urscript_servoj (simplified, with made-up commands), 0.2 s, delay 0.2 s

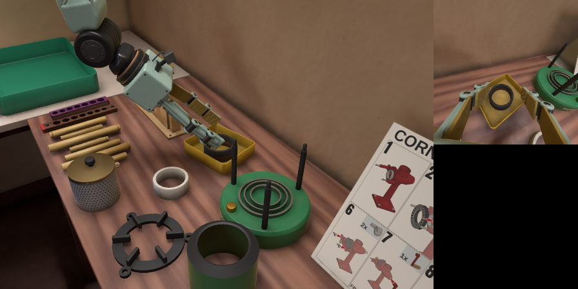R joints -1 51 119 -145 37 -8, 908 -110 872, 63 -34 -69, -48 -88 -1, 93. Torso joints 155. Camera 480 -800 1397, 44 69 -58, 84 -54 0
servoj([-0.0088, 0.8859, 2.0683, -2.5227, 0.6473, -0.1394])
rq_move(120)
set_torso([0.155])

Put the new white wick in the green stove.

servoj([-0.0411, 0.8317, 2.1930, -2.3009, 0.7084, -0.1143])
rq_move(108)
